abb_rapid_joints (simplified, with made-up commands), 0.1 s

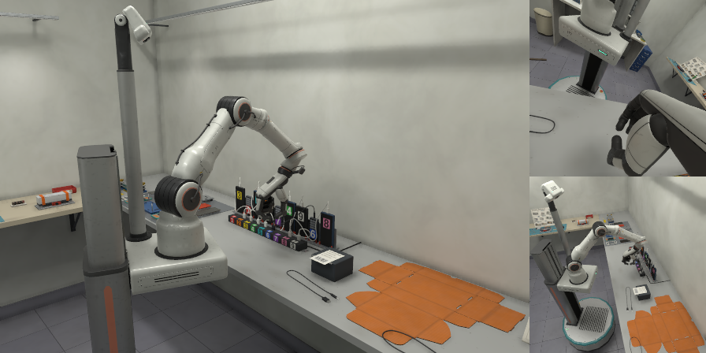R joints -29 40 85 -135 -101 63, 489 270 938, 9 -10 -99, -99 10 -10, 2, tips 24 49 154, 26 84 157, 8 62 105, -14 57 93, -30 56 85. Torso joints 578. Base. Camera -144 -1293 1538, 35 91 -24, 93 -36 -1
MoveAbsJ [-29.2,40.2,84.7,-134.8,-100.8,63.2], v10, fine, tool0;
g_MoveTo 2.2;
Set_thumb [24.3,49.4,154.4];
Set_index [25.8,84.0,157.0];
Set_middle [8.4,61.8,105.4];
Set_ring [-14.2,57.1,93.5];
Set_little [-30.5,55.7,84.5];
Set_torso [577.7];
Set_base [0.0,0.0,0.0];

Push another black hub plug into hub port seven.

MoveAbsJ [-33.5,43.6,80.7,-138.9,-107.8,67.8], v200, fine, tool0;
g_MoveTo 2.6;
Set_thumb [24.6,49.5,154.5];
Set_index [25.5,83.9,156.9];
Set_middle [8.7,62.1,105.3];
Set_ring [-14.3,57.6,93.4];
Set_little [-30.1,56.0,84.1];
Set_base [0.0,-0.1,0.0];
